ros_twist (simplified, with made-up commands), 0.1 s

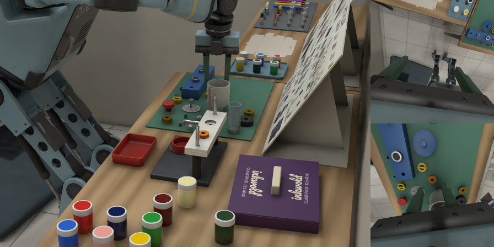R 533 -168 85, 0 -1 -100, 99 15 0, 41. L 353 238 356, 0 0 -100, 0 -100 0, 110. Camera 849 -1649 703, -23 86 -45, 96 26 1

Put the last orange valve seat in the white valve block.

right_twist: {linear: {x: 0.000, y: 0.002, z: -0.096}, angular: {x: -0.01, y: 0.01, z: 0.03}}
right_gripper: {position: 0.041}
left_twist: {linear: {x: 0.000, y: 0.000, z: 0.000}, angular: {x: 0.00, y: 0.00, z: 0.00}}
left_gripper: {position: 0.110}
